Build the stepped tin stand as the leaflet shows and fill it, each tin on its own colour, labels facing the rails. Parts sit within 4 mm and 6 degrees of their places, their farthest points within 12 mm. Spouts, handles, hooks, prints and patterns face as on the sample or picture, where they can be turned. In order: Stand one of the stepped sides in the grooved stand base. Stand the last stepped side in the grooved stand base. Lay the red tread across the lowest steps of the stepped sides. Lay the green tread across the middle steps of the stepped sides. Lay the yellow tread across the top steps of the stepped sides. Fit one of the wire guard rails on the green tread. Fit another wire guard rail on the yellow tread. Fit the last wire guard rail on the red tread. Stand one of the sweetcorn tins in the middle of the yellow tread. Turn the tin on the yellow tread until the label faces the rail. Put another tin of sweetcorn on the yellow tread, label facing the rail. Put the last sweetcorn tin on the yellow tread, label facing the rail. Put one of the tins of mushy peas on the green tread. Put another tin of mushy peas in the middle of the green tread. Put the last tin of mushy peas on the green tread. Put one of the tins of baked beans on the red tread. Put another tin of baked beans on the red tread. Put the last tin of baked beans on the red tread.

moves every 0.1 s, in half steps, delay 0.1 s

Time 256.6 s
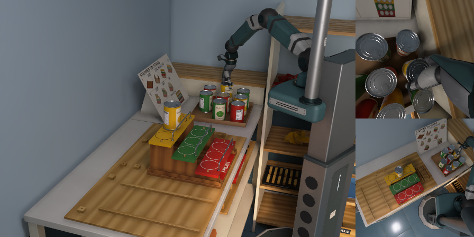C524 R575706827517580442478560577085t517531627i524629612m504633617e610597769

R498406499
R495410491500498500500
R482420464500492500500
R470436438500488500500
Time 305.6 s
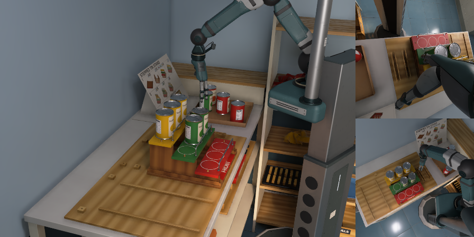C524 R525673735482580558523560424096t520487623i526641599m504645610e596565712

R515530610
R516528608
R516528608500498500500
R516530608
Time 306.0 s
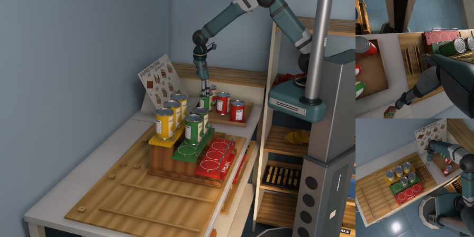C524 R528679758482580557524560424096t520487623i526641599m504645610e594569723

R516530608
R518530609
R517530611501498503500
R515530610
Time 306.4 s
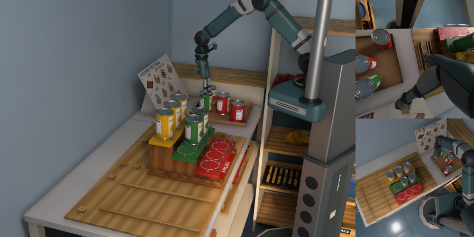C524 R532685782482580557525560424096t520487623i526641599m504645610e592576735

R516528608500498500500
R516528608
R516530608
R515530606
